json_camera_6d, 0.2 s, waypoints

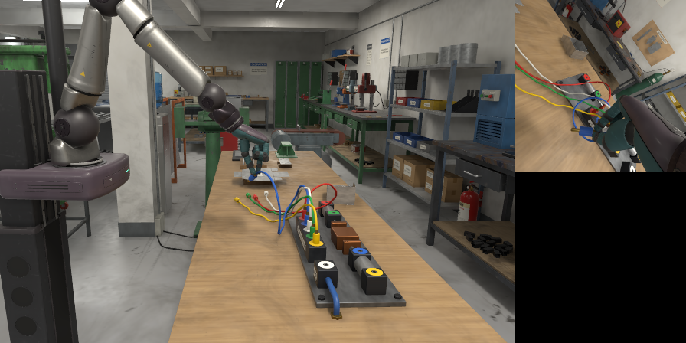R -3 -5 1134, 9 99 10, 93 -11 34, 0, tips 14 37 125, 16 53 126, 7 44 67, -10 41 59, -22 41 54. Base. Camera 450, 1 -97 -22
{"arm": {"position": [-0.003, -0.005, 1.134], "rotation": [-0.350, -0.061, 0.935, 0.933, -0.115, 0.342], "gripper": 0.000, "thumb": [0.014, 0.037, 0.125], "index": [0.016, 0.053, 0.126], "middle": [0.007, 0.044, 0.067], "ring": [-0.010, 0.041, 0.059], "little": [-0.022, 0.041, 0.054]}, "base": [0.000, 0.000, 0.000]}

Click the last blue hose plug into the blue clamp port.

{"arm": {"position": [-0.022, 0.005, 1.198], "rotation": [-0.320, -0.201, 0.926, 0.947, -0.101, 0.306], "gripper": 0.000, "thumb": [0.015, 0.047, 0.122], "index": [0.018, 0.044, 0.123], "middle": [0.007, 0.044, 0.067], "ring": [-0.010, 0.041, 0.059], "little": [-0.021, 0.041, 0.053]}, "base": [0.000, 0.000, 0.000]}
